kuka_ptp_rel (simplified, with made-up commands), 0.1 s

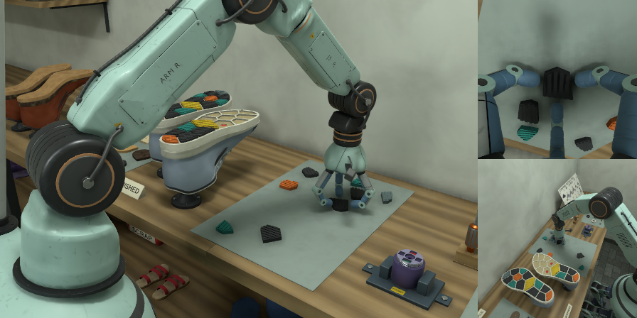R joints 11 35 89 4 45 -114, 516 -106 10, 0 1 -100, -19 98 1, 48, tips 0 -32 133, 28 16 133, -28 16 133. Torso joints 184. Base. Camera -301 -620 542, 63 66 -41, 72 -70 0

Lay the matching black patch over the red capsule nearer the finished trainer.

PTP_REL {A1 -0.05, A2 0.16, A3 -0.05, A4 -0.01, A5 -0.11, A6 0.05}
GRIP(42.6)
SET_thumb({thumb_x 0.0, thumb_y 3.8, thumb_z -0.9})
SET_index({index_x -3.6, index_y -2.1, index_z -0.1})
SET_middle({middle_x 4.1, middle_y -2.0, middle_z -0.9})
